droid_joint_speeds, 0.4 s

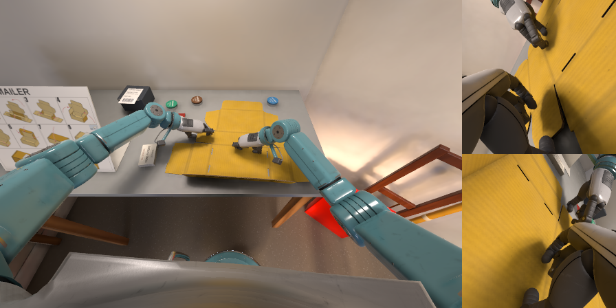R joints 43 10 -38 75 48 -62 -55, 554 -35 0, 27 -3 -96, 18 98 2, 26, tips 16 18 106, 16 75 107, 6 43 74. L joints 62 31 -66 55 113 -45 -94, 613 164 10, 34 -16 -93, -10 97 -20, 27, tips 15 -17 107, 17 -75 107, 6 -44 74. Torso joints 290. Base. Head 4 55. Camera 143 6 555, 57 4 -82, 7 -100 0

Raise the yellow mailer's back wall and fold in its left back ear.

[0.00, 0.00, 0.00, 0.00, 0.00, 0.00, 0.00, 0.64, 0.001, 0.000, 0.003, 0.000, 0.000, 0.000, 0.000, 0.000, 0.000, 0.04, 0.04, -0.02, 0.11, -0.05, 0.00, 0.12, 0.89, 0.004, -0.003, -0.004, 0.000, 0.000, 0.000, 0.000, 0.000, 0.000, 0.000, 0.000, 0.000, 0.000, 0.00, 0.00]
